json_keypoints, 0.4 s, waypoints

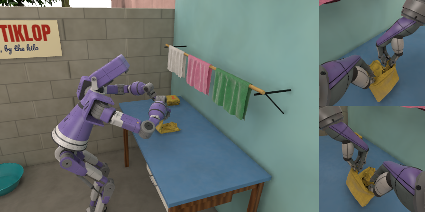R 569 -39 940, -19 22 -96, 93 35 -10, 0, tips 15 45 121, 20 58 125, 3 56 125, -13 51 122. L 572 44 941, -19 -21 -96, -92 38 10, 0, tips 15 -51 120, 21 -56 126, 3 -52 124, -12 -49 122. Base. Camera -127 -1561 1804, 37 83 -42, 92 -39 3
{"right": {"points": [591.6, -65.3, 1054.9, 559.7, -43.0, 940.9, 578.3, -36.0, 938.8], "thumb": [15.2, 45.5, 121.2], "index": [19.7, 57.6, 125.2], "middle": [3.1, 56.1, 124.6], "ring": [-12.6, 50.9, 121.8]}, "left": {"points": [594.9, 69.8, 1056.1, 563.0, 48.1, 942.0, 581.4, 40.5, 940.0], "thumb": [15.0, -51.2, 120.0], "index": [20.9, -56.0, 125.5], "middle": [2.9, -51.6, 123.6], "ring": [-12.5, -49.4, 121.7]}, "base": [0.0, 0.0, 0.000]}

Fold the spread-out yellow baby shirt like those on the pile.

{"right": {"points": [601.5, -65.0, 1051.9, 569.4, -42.9, 937.9, 588.3, -35.7, 935.8], "thumb": [19.2, 67.3, 109.9], "index": [19.6, 39.3, 117.1], "middle": [4.1, 47.4, 120.4]}, "left": {"points": [605.1, 69.9, 1053.1, 573.2, 48.2, 939.0, 591.6, 40.7, 937.1], "thumb": [19.2, -68.6, 110.4], "index": [19.6, -37.3, 117.2], "middle": [4.2, -45.4, 120.7], "ring": [-12.5, -50.3, 121.7]}, "base": [0.1, -0.1, 0.000]}
